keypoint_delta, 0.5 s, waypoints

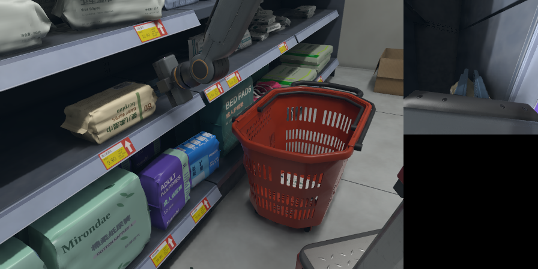R -201 343 906, -76 42 50, 35 91 -22, 16. Camera 879, -3 48 88, 100 6 0

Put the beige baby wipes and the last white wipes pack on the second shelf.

R531492519498497500501505498
